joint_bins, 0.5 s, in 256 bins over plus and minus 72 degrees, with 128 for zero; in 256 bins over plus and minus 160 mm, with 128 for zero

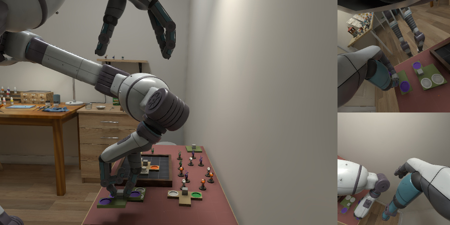R joints 83 43 -27 123 54 -114 45, 653 -234 1214, 0 0 -100, 100 0 0, 119, tips 21 -14 152, 30 130 154, 6 130 155. L joints 93 1 -84 66 104 -100 -109, 613 -190 856, 0 -1 -100, 100 6 0, 3, tips 21 -42 153, 24 -76 155, 9 -54 88. Torso joints 474. Base. Camera 726 -764 1181, 1 98 -19, 100 -1 3

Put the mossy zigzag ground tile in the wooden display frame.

128 128 128 128 128 128 128 255 128 128 128 128 128 128 128 128 128 129 129 130 130 129 126 130 0 128 128 128 128 128 128 128 128 127 128 128 128 128
